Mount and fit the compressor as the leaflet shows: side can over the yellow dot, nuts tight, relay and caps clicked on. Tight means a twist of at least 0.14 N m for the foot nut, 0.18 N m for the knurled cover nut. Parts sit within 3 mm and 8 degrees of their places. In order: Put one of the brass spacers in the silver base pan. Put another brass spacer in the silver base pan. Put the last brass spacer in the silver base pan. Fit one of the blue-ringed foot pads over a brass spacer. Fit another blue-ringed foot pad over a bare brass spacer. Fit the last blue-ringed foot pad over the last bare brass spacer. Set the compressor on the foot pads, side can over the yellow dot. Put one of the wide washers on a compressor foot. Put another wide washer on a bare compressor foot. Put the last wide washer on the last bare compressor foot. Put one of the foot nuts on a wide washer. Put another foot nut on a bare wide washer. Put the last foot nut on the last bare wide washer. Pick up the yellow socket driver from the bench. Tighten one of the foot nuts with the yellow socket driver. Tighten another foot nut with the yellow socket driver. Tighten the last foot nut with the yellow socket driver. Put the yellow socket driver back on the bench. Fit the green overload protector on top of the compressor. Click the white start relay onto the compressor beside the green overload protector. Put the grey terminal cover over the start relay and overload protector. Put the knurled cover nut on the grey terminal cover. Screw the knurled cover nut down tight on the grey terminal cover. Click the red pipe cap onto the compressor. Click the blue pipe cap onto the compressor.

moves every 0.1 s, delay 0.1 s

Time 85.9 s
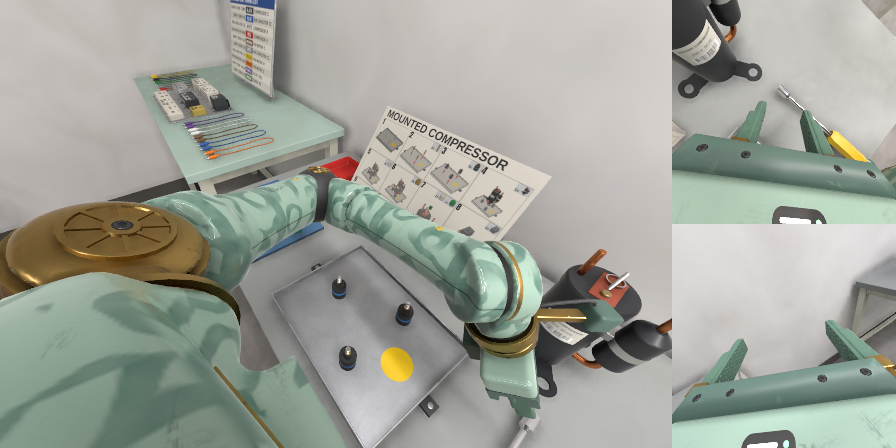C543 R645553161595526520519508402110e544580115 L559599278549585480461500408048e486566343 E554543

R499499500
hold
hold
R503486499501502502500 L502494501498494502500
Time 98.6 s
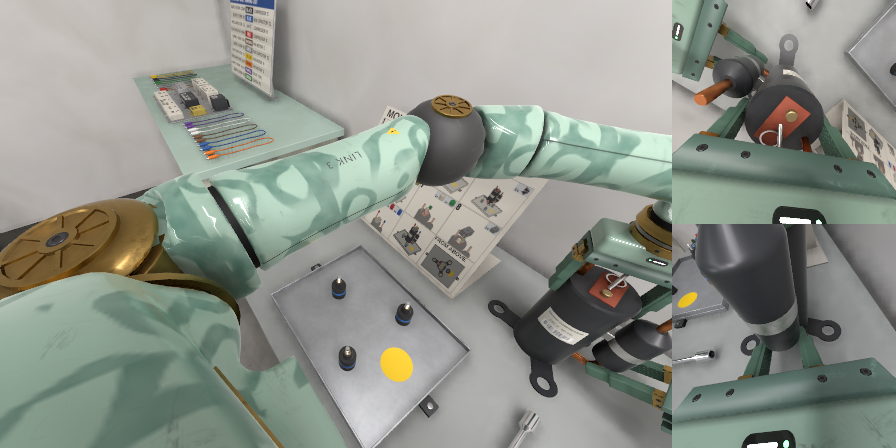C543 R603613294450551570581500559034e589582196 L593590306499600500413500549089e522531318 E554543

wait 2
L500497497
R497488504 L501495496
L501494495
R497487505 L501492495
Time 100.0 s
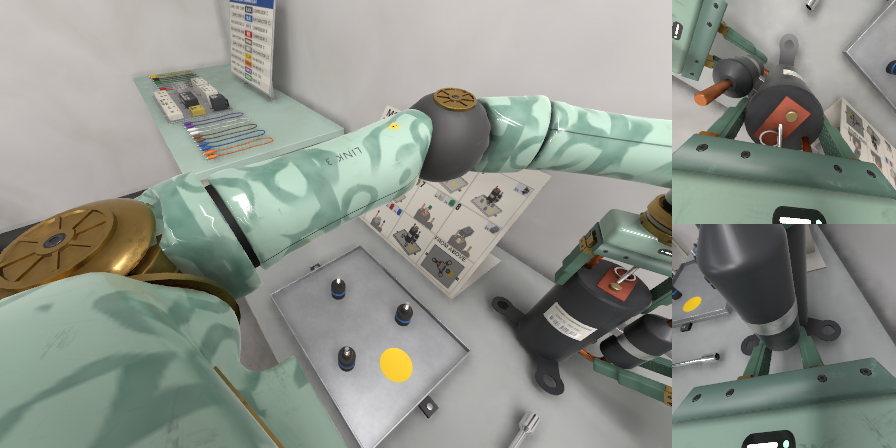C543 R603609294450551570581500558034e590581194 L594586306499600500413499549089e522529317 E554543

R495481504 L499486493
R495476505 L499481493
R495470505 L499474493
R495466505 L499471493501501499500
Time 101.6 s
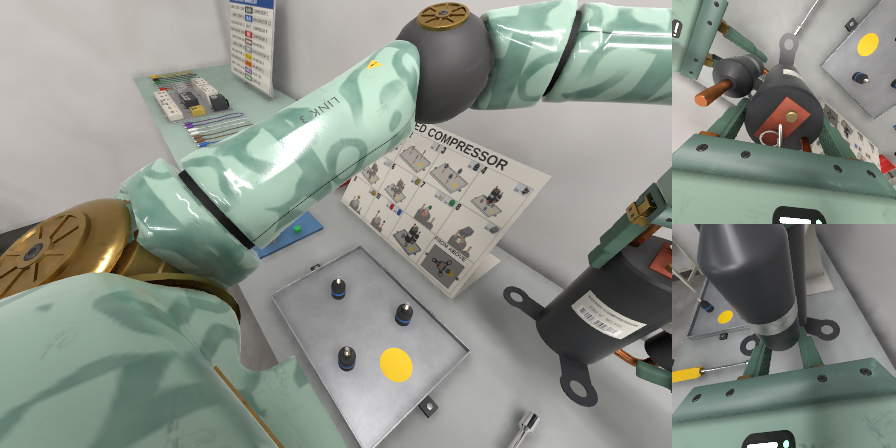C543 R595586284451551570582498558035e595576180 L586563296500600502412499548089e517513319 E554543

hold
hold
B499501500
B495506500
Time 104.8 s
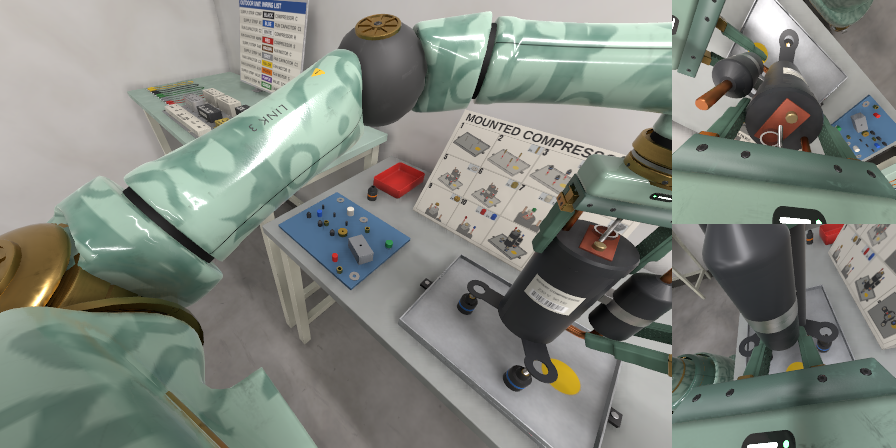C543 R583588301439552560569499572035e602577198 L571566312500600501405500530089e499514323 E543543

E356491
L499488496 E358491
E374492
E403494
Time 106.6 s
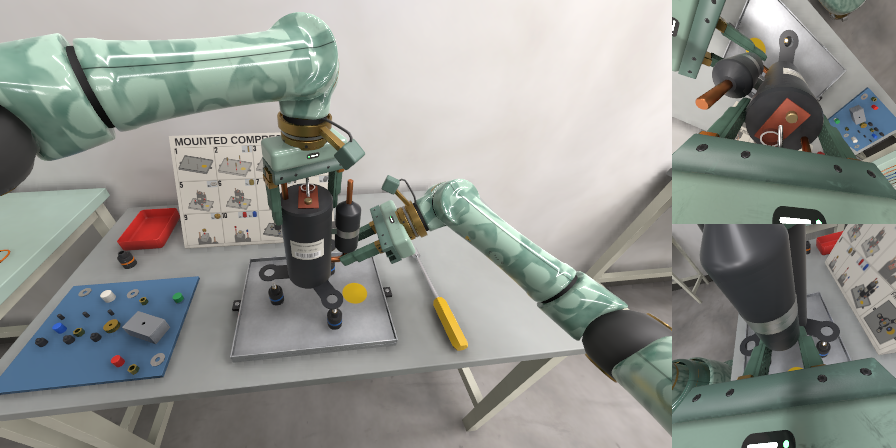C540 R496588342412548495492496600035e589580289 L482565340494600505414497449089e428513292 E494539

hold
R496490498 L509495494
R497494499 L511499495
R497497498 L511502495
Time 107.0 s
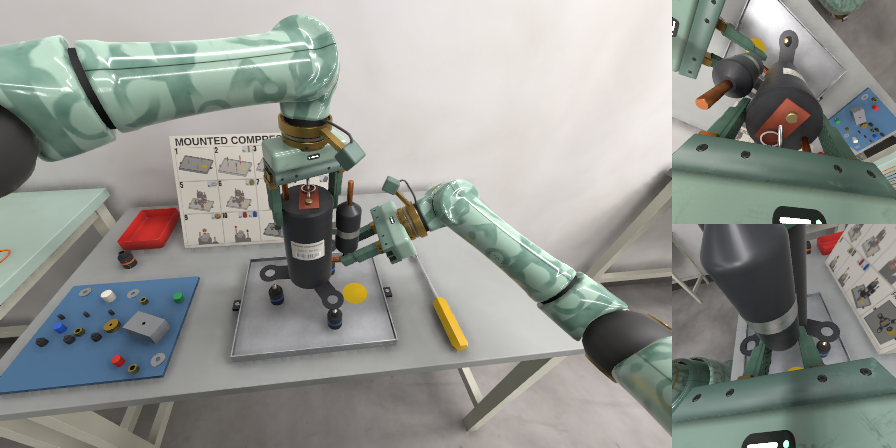C540 R497589342412548495491495600035e589580289 L483566340494600505414497449089e429513292 E494539

R495498497 L509503494
R494498497 L507504494
R493499497 L506504494
R493499497 L507504495
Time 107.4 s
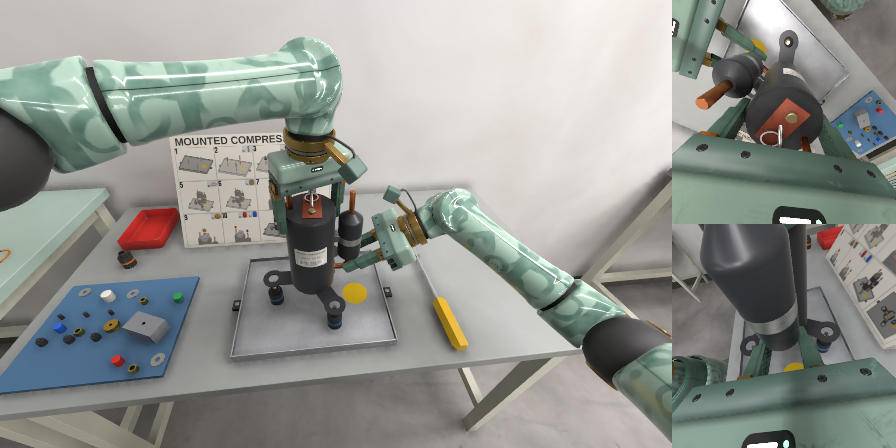C540 R498594343412548495491495600035e589582288 L483571340494600505414497449089e429516293 E494539

R493499497500500502500 L507504495
R494498498 L507503495
R493497497 L507502495
R493493497 L506499495
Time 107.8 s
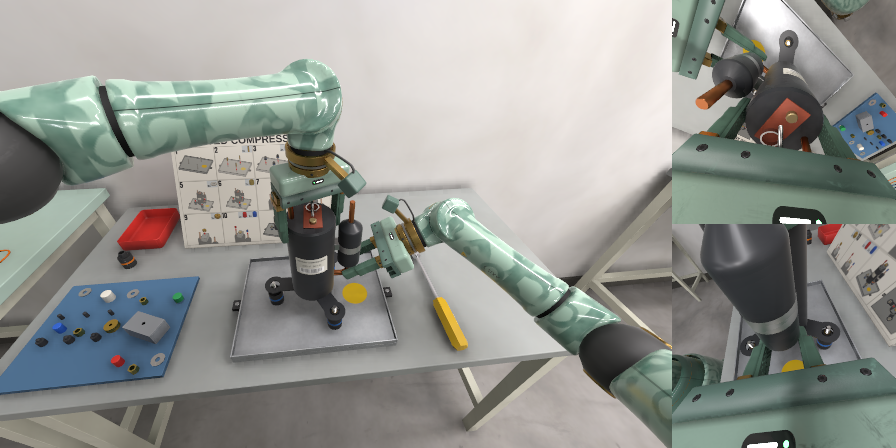C540 R498598343412548494491495600035e588584286 L483575340494600505414497449089e428519294 E494539

R493491497 L507496494
hold
R494491497500500501497
hold
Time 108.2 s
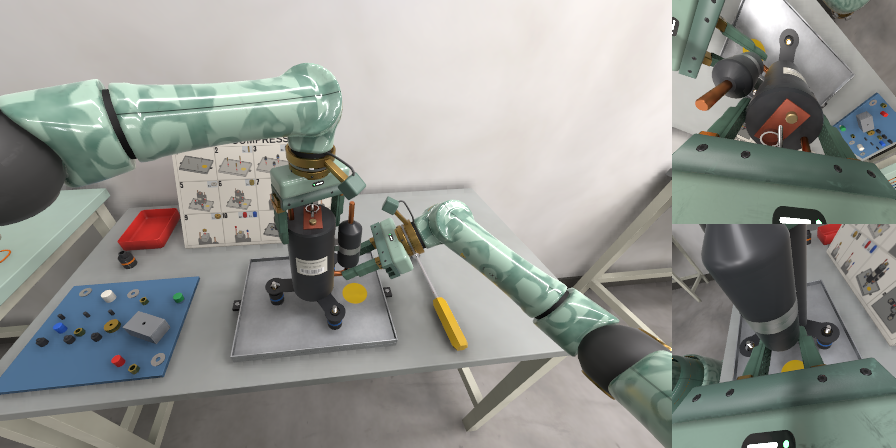C540 R498599343412547494492496600035e588585286 L483576340494600505414497449089e429519294 E494539

R494489497 L507494494
R494488498 L506493494
R494486498 L506492494
R494484498 L506490494
R494481498501500502500 L506486494
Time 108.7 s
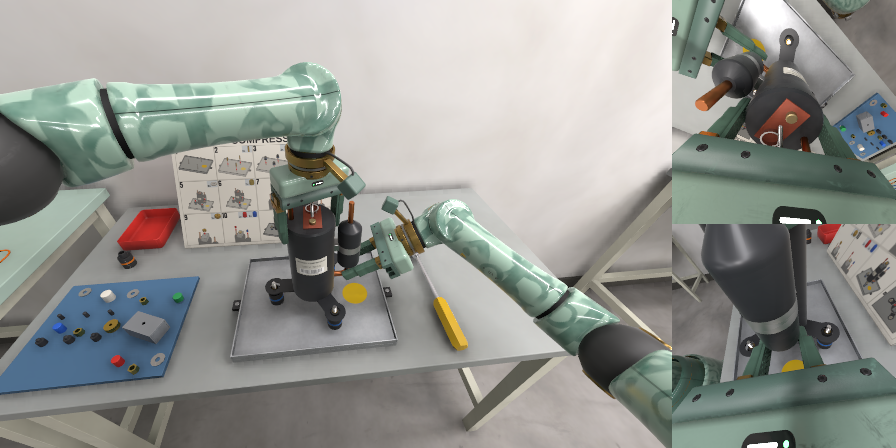C540 R498599343412548494491496600035e588584286 L483576340494600505414497449089e428519294 E494539

R494477498 L506483494
R494476498 L506481494
R494476498 L506481494
R494480498 L506485495
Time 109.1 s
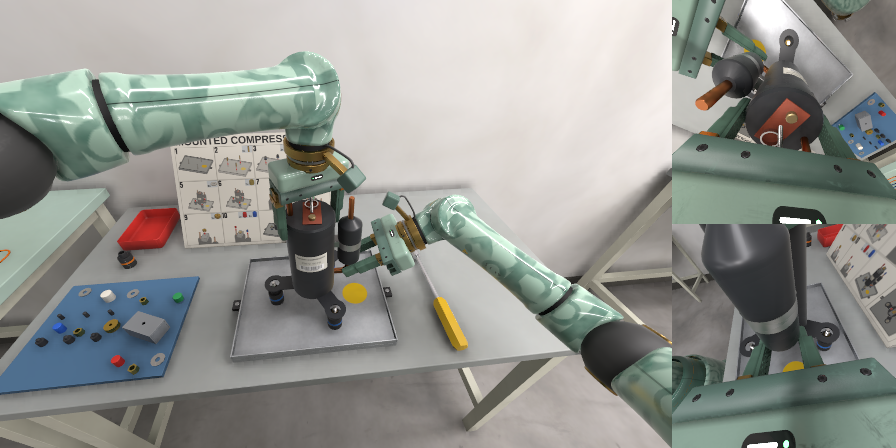C540 R498596342412547494491496600035e588583287 L483573340494600505414498449089e428517293 E494539

hold
hold
R493487500500499502500 L505493496499501499500
R492488501500498502500 L504493496500500499500
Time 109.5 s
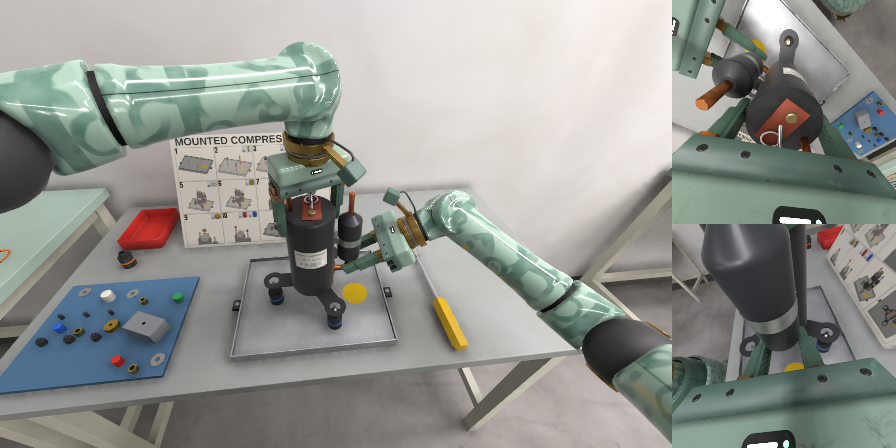C540 R498594342412547494491496600035e589582287 L483571340494600505414498449089e428516293 E494539

R492490500 L504495496
R493492499 L506497495
R494493497 L506498494
R494492497 L507497494
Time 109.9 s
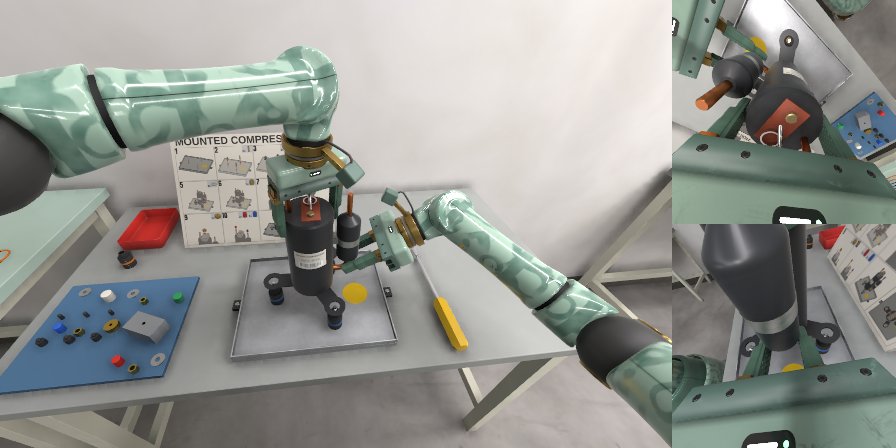C540 R497595343412547493490496599035e587583288 L483572341494600505415498448089e428517293 E494539

R494492498 L506497495499501499500
R494492498 L506497495
hold
hold
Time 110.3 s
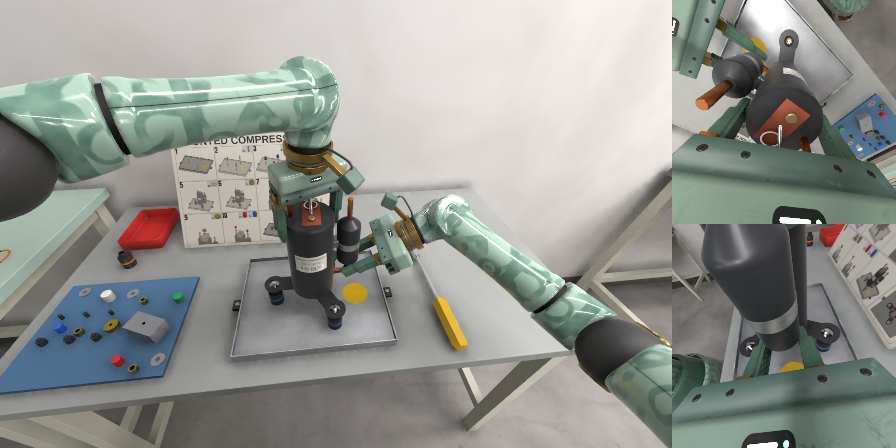C540 R497598343412547493489496599035e587583288 L483575341495600505415498448089e428519294 E494539

hold
R493488498500500501500 L505493496499502499500
R492489498499501500500 L504494497498502499500
R492490498 L504495496
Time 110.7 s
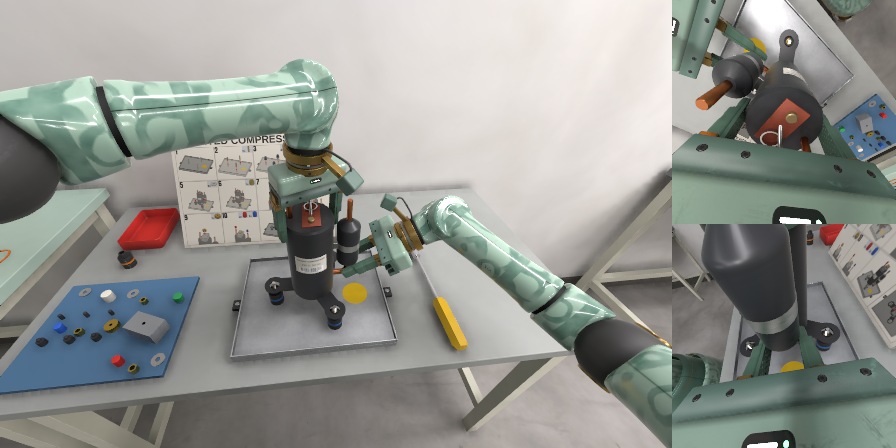C540 R497598343412548493490496599035e587584288 L483575341495600504415498448089e428519294 E494539

R493491498 L505496495499501499500
R494491497500500502500 L506497494
R494491497 L506496495
R494489498 L506494495
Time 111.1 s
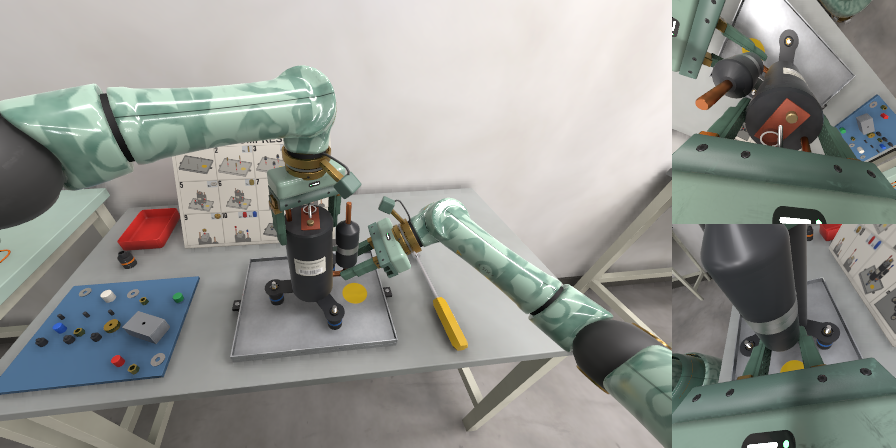C540 R497600343413548492490497599035e586584288 L482577341495600503415498448089e428520294 E494539

hold
hold
R494487498 L506493495
R494489498500500502500 L506494495
R494490498 L506495495499501499500
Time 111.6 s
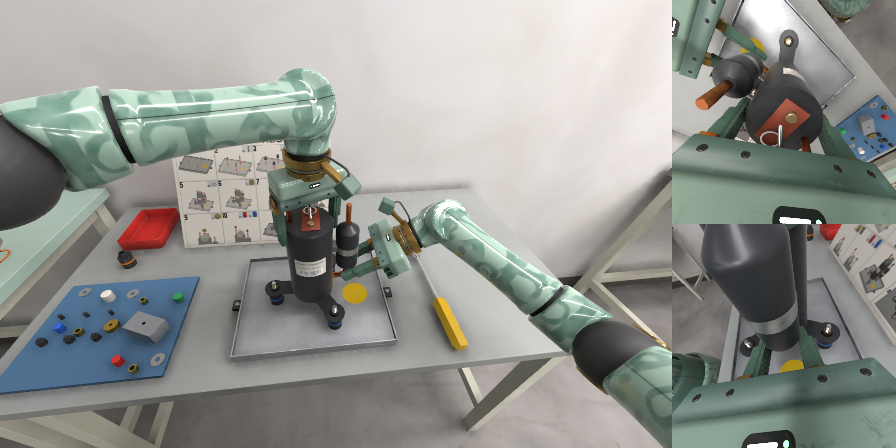C540 R497601343413548492490497599035e586584288 L482578341495600503415498448089e428521294 E494539

R494490498 L506495495
R495490498 L505495496
R496491498 L504494496
R497492498500500501500 L503494496
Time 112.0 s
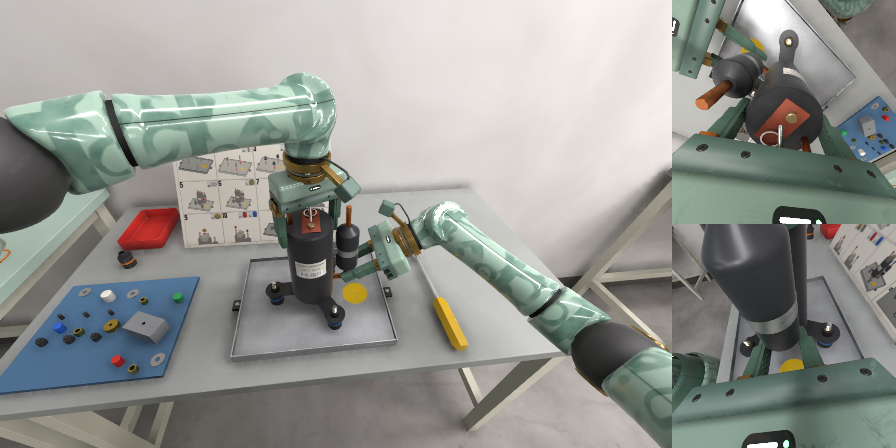C540 R497602343413548492490497599035e586585287 L482579341495600503415498448089e428521294 E494539

R498494498e497502500 L503495496
hold
hold
R498494498500500501517 L503495496499501500514
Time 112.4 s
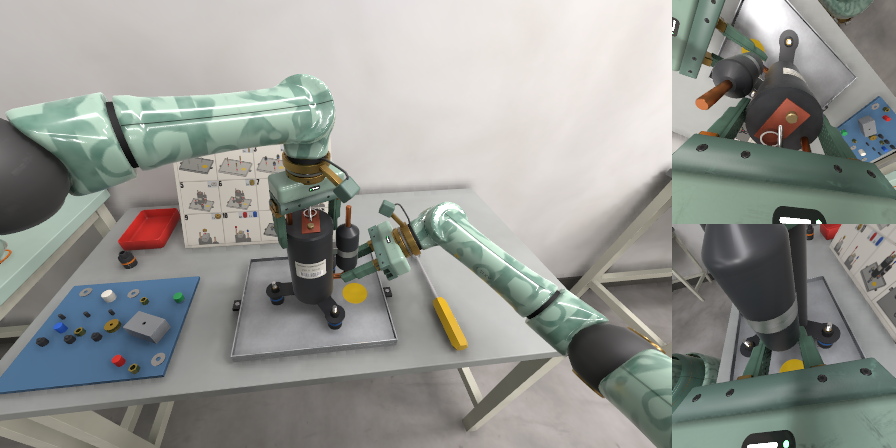C540 R497602344412548492490498599035e585585287 L482579341496600503415498448089e428522295 E494539

hold
hold
L503497498
R503497499 L503495498500501499500
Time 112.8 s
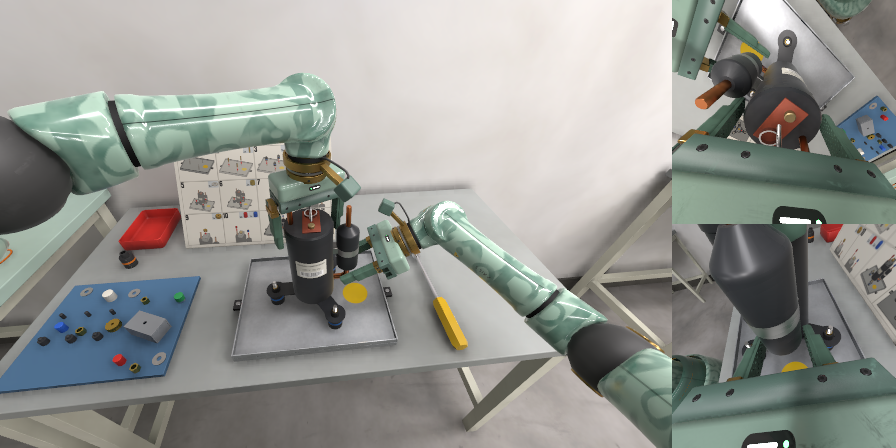C539 R496601344412547492490498599052e585585288 L482579341495600502415497448103e428522295 E494539

R514491500 L504482497
R527484502 L505467497
R535480502 L505457497
R536480502 L502458498
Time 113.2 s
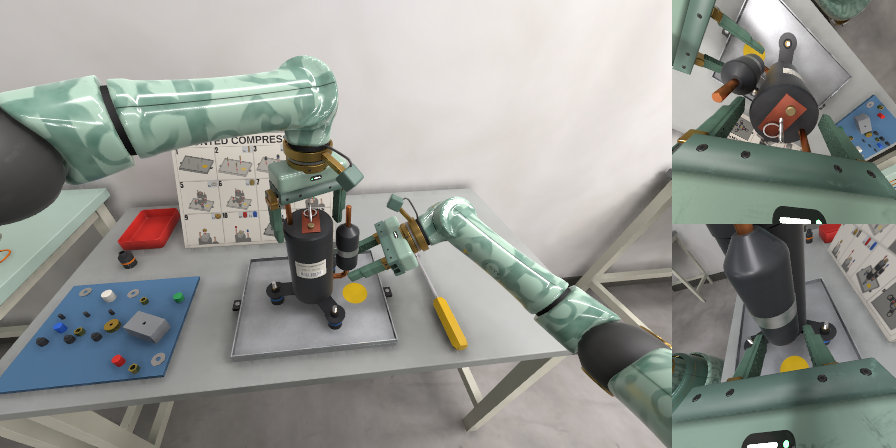C539 R502598344412547492490498599052e589583287 L483572341495600502415497448103e429518294 E494539

R533481503 L500461499
R529483503 L500466499
R518489501 L501479498
hold
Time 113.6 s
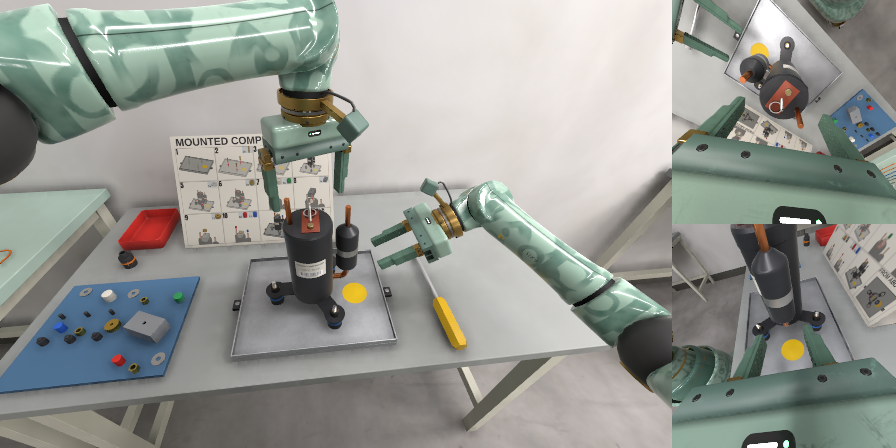C539 R516591346412547492490498599052e597578286 L484556341496600502414498448103e432510292 E494539

hold
hold
hold
hold
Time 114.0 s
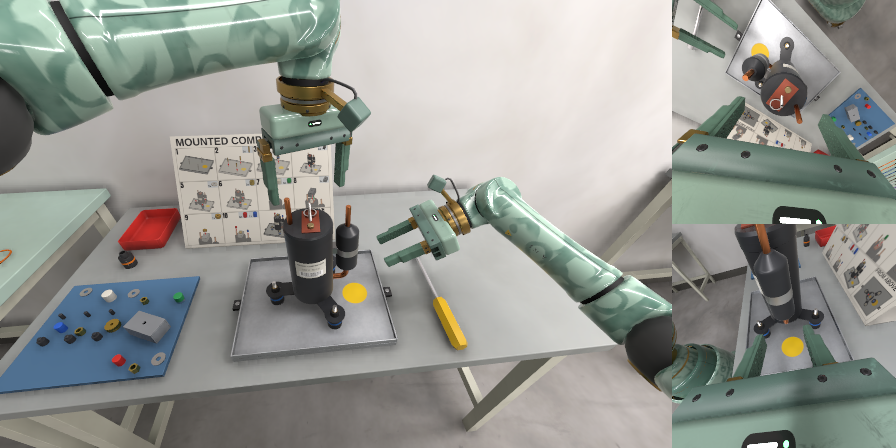C539 R517590346412547492490498599052e598577286 L484555341496600502414498449103e432509291 E494539

L500498499
R499498499
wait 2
L500499499
hold
R500497499 L500497499
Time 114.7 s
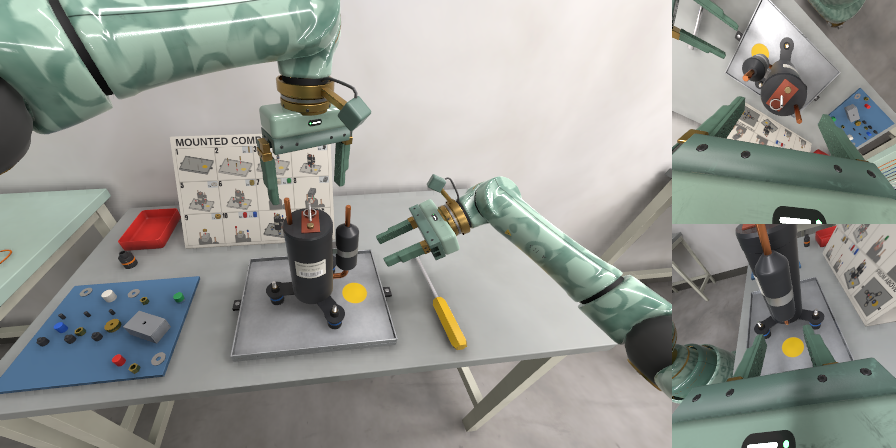C539 R517590345412547492490498599052e598577286 L484555340496600502414498449103e432508291 E494539

R500492499e501491500 L500492498e501493498
R500485499501500500500e502480499 L500485498e503486495
R501478499e501472498 L500478498501500500500e505480493
R501474498e500470498 L500474498e506478492
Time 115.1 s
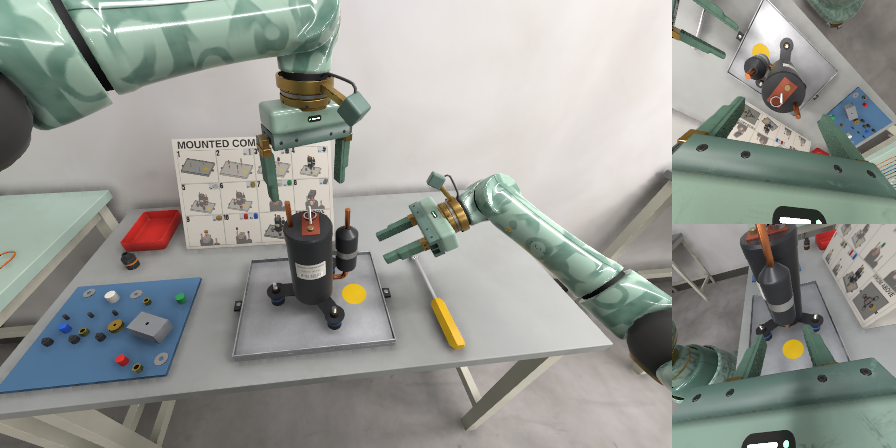C539 R517589347412547492490497599052e598577287 L484554342496600502414498449103e433509292 E494539

R500471499e500468499 L500471498e508476492
R500474500e499471499 L500474499e508478493
R500479500e498475498 L500479499e506482494
R500481499e497477498 L500480500e506483495
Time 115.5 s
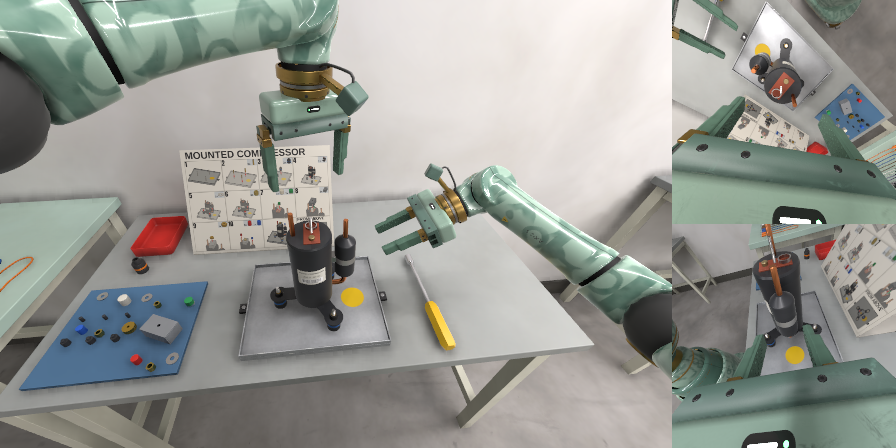C539 R516587351412547492490497599052e597573291 L483552345496600503414498448103e435509293 E494539

R500479500e497476498 L500479500e506482495
R500479499e497476498 L500479499e506482495
R500479499e497477498 L500479499e506483495
R500479499e497477498 L500479500e506484496
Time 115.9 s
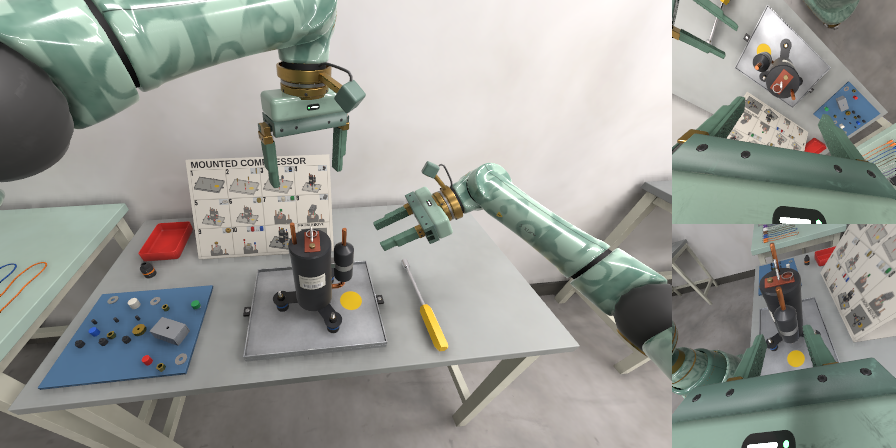C539 R516587354412547492490497599052e596572294 L483552349496600503414498448103e438510294 E494539

R500479500e496476498 L500479500e507483496
R500479500e496475498 L500479500e507482496
R500479499e496475498 L500478500e507483496
R500478500e496475498 L500478500e507483496
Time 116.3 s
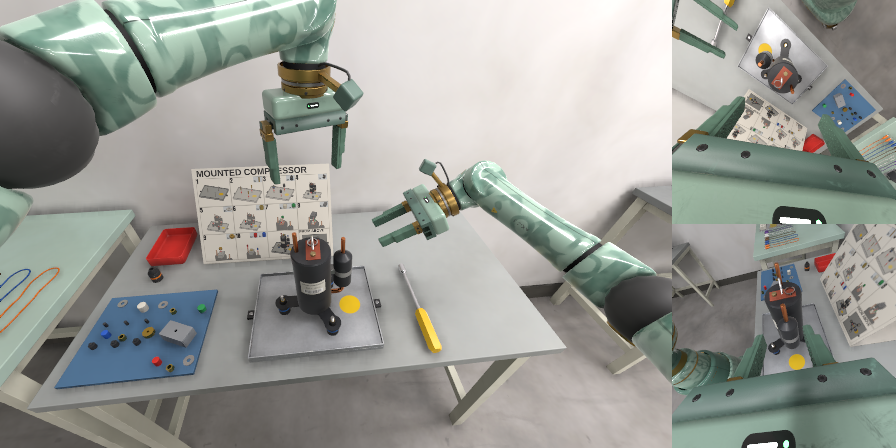C539 R516588358412547492490497599052e594571296 L482553353496600503414498448103e440512295 E494539

R500479500e496476499 L500480500e507483496
R500483500e496478498 L500483500e506486497
R500489500e496484498 L500489500500500500500e504491499
Le501497500
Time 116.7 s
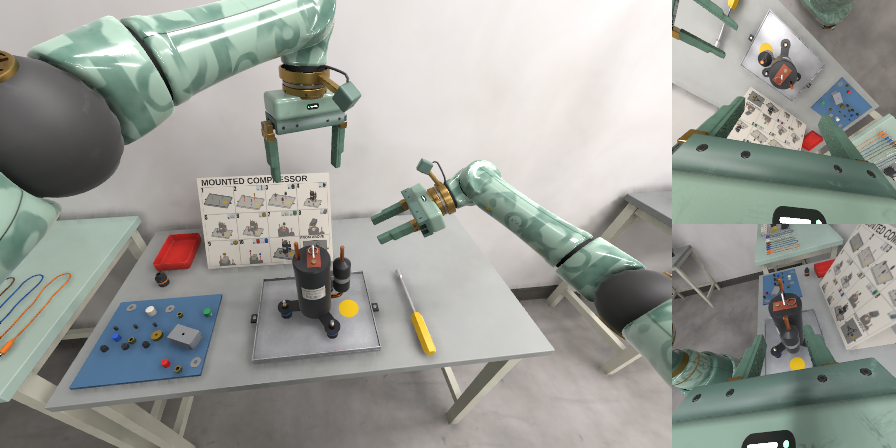C539 R515589361412547492490497599052e592571298 L482554356496600502414498448103e443515297 E494539

hold
hold
hold
hold
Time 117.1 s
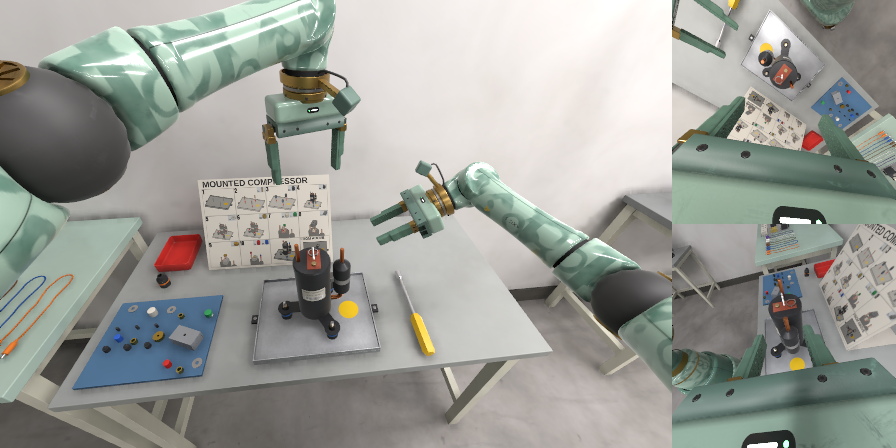C539 R515590361412547492490497599052e591570298 L482555356496600502414498448103e443515297 E494539

hold
B501500498
B504501496
B508501493
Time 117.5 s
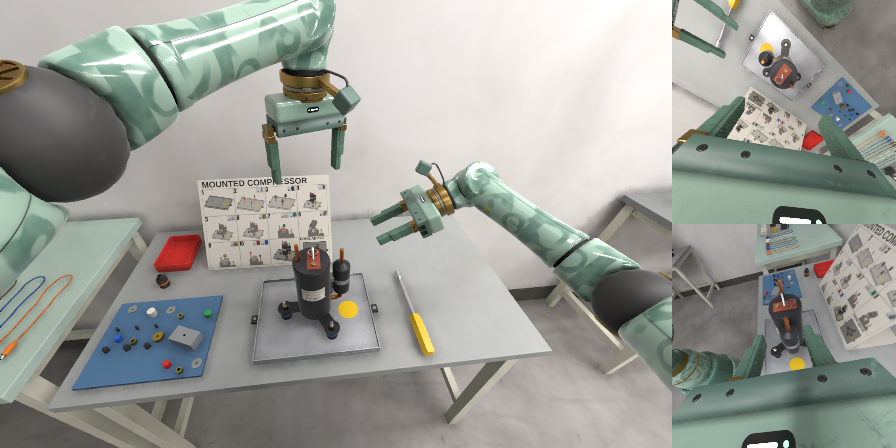C539 R515590361412547492490497599052e591570298 L482555356496600502414498448103e443515297 E494539

B511501490
B513502487
B516502485
B518502483
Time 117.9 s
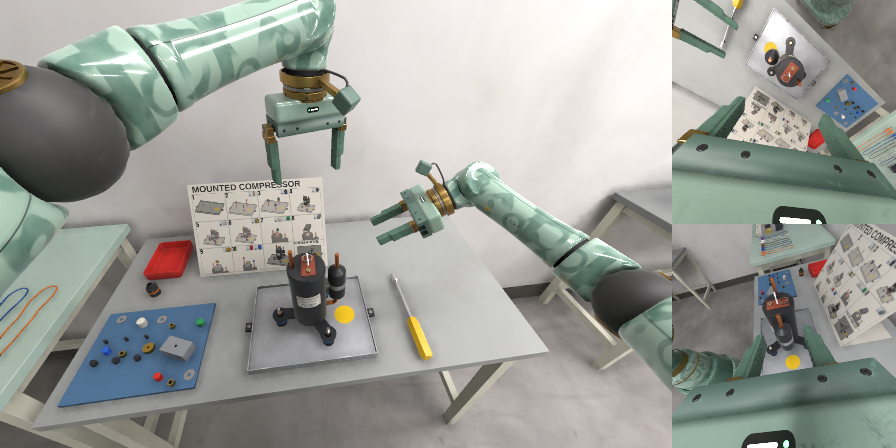C539 R515590361412547492490497599052e591570298 L482555356496600502414498448103e443515296 E494539

B521502480
B522502478
B524503478
B525503477
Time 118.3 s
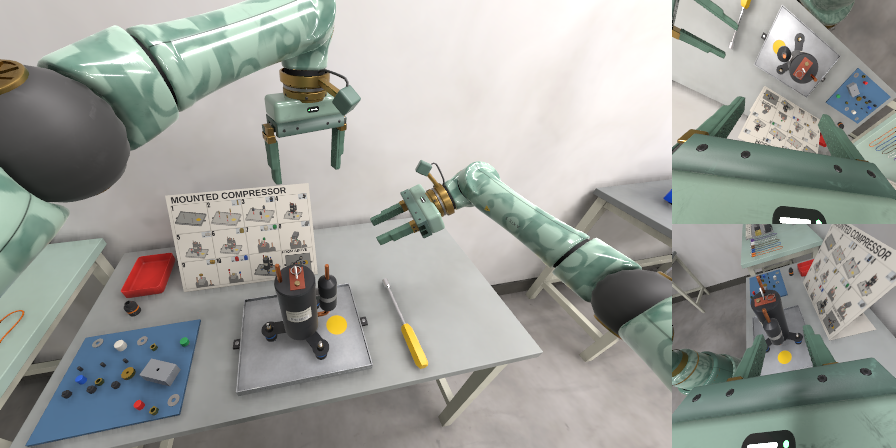C539 R515590361412547492490497599052e591570298 L482555356496600502414498448103e443515295 E494539

B525503476
B525502476
B524502477
B523503478
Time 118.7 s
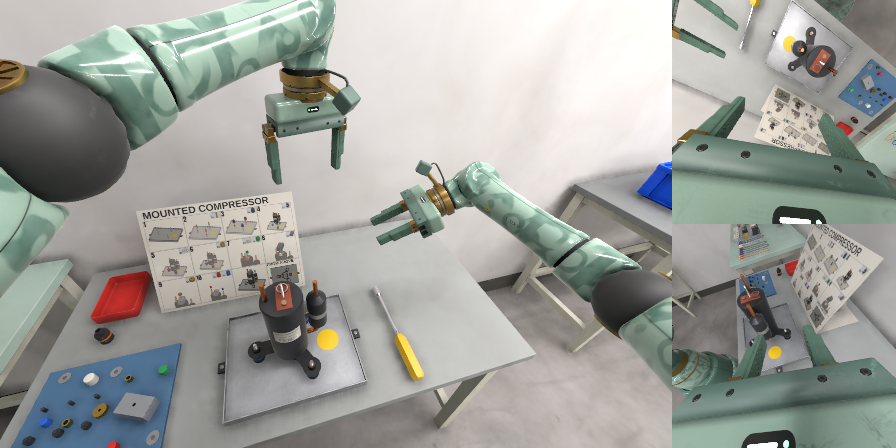C539 R515590361412547492490497599052e591570298 L482555356496600502414498448103e443515295 E494539

B522503479
L499499499 B521502481
B518502483
B516502485
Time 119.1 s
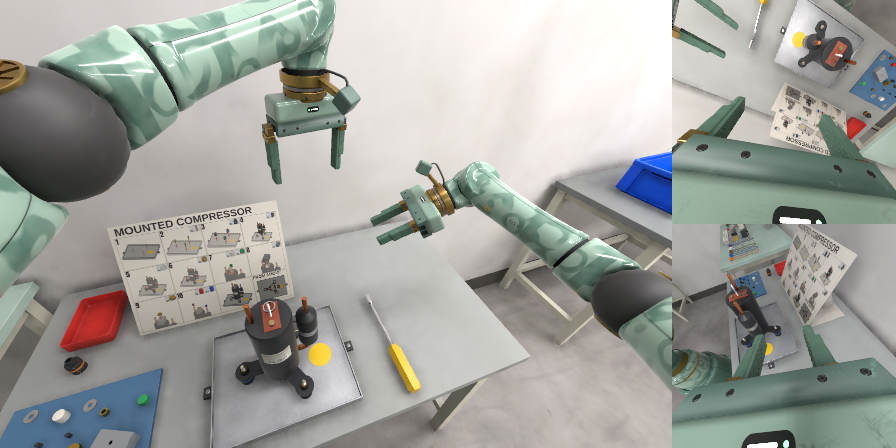C539 R515590361412547492490497599052e591570298 L482555356496600502414498448103e443515295 E494539

B514501487
B511501490
B507501493
B504501496
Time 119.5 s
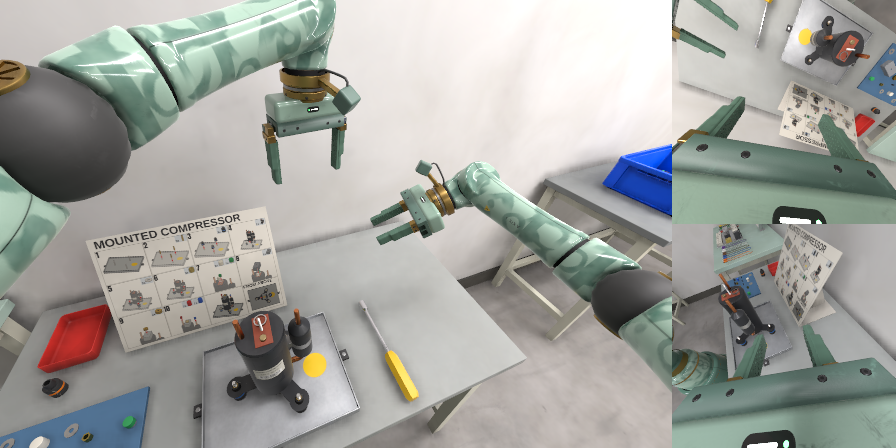C539 R515590361412547492490497599052e591570298 L482555356496600502414498448103e443515296 E494539

hold
hold
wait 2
E506503
E528511
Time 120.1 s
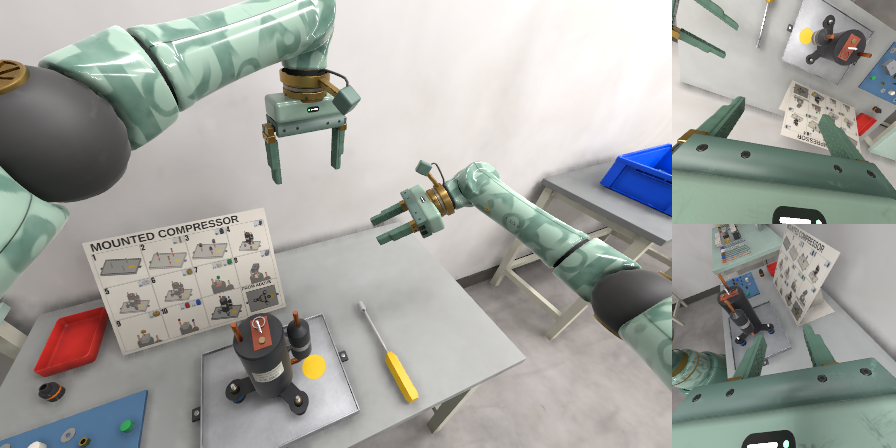C539 R515590361412547492490497599052e591570298 L482555356496600502414498448103e443515297 E494539

E560523
E594536
E620547
E632552
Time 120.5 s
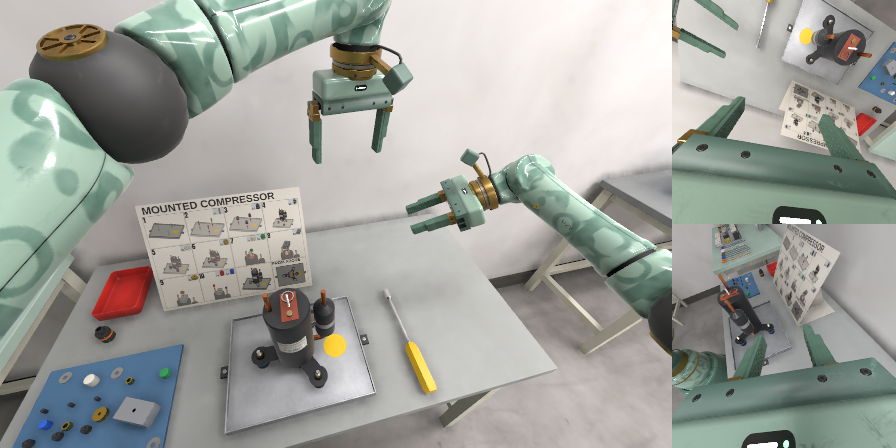C544 R540589356412547509509497600052e603568279 L507554357497600503406498466103e457514307 E505544

E629550
E610543
E577530
hold
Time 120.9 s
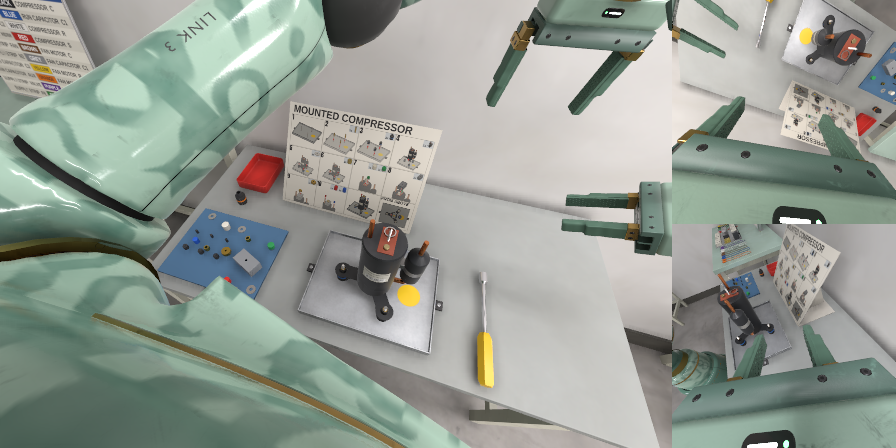C556 R598585318429547553559497581052e613565220 L570550336499600504402498519103e502510318 E536556

hold
hold
hold
hold
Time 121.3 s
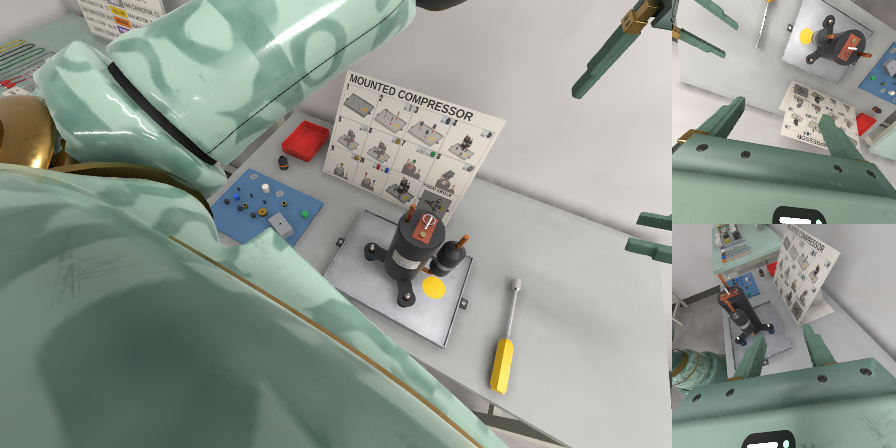C559 R610584303438547563570497571052e610564204 L584549325499600505406498533103e514509318 E544559

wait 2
R504500485498503498500 L489505508503504499500
R508501468495507495500 L477513516506508498460
R512501454492510493500 L469525523509511497460
R513500447491511493500 L468534525510513497460
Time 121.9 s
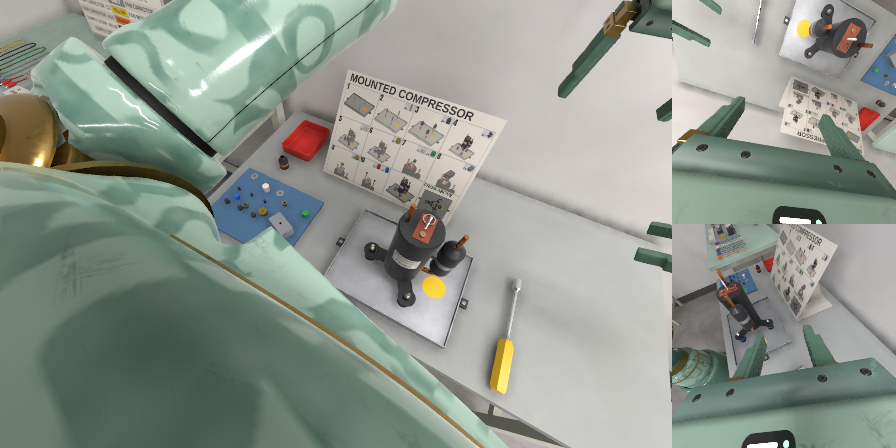C559 R611584297443551564573497568052e610563196 L580551328501600509408498538092e508509325 E544559

R515501443490511493500 L470540527511514497472
R516501442489511494500 L471541527510514496500
R516501442489511494500 L469541525508514497500
R515501442489511494500 L466538523506515498500
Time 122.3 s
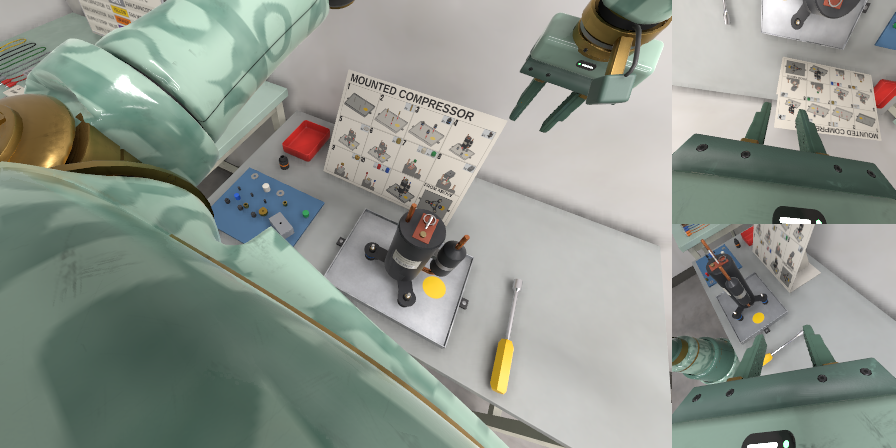C559 R618585274459565564583498555052e611555173 L568567340510597524417495555035e492519342 E544559

R515500441489511495500 L461535520504516500500
R515500441488511496500 L457532519502516502500
R515500441488511496500 L454529517500516505500
R515500441488511496500 L450526515499516508500
